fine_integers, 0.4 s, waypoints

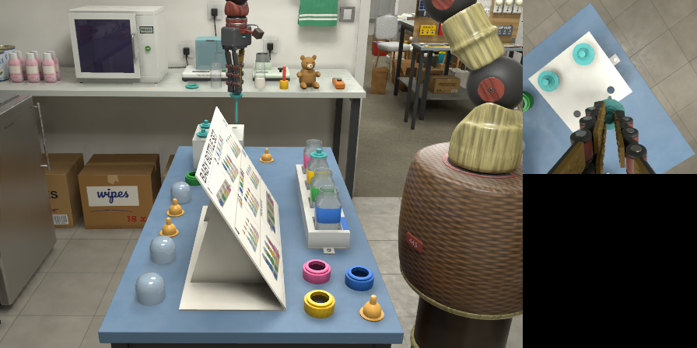R 462 -600 228, 1 -1 -100, -80 -59 0, 10. Base. Camera 924 867 578, -32 -86 -39, -94 35 1
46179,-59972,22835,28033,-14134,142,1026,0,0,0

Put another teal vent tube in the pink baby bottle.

39553,-45487,25473,29791,-9832,71,0,6,-1,-1
